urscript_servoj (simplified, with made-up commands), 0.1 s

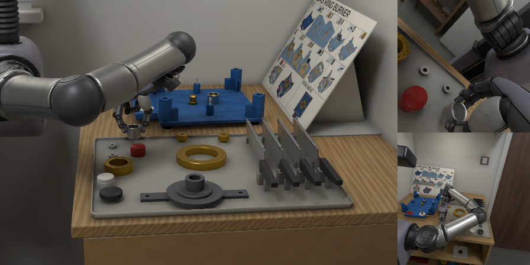R joints 111 60 84 111 -41 -110 -107, 330 -169 44, 0 0 -100, -98 22 0, 23, tips 13 21 104, 21 57 105, 5 57 105, -9 34 50. Torso joints 612. Base. Camera 290 -1520 549, 12 93 -36, 99 -13 2
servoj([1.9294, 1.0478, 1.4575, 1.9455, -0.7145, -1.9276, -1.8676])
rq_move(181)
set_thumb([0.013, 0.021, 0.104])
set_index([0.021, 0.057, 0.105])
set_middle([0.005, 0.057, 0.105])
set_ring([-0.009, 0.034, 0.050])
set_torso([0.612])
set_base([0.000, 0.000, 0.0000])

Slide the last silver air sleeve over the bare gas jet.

servoj([1.9864, 0.9308, 1.4759, 1.8147, -0.6270, -1.9106, -1.7491])
rq_move(227)
set_thumb([0.014, 0.035, 0.100])
set_index([0.019, 0.049, 0.103])
set_middle([0.004, 0.050, 0.103])
set_ring([-0.009, 0.035, 0.049])
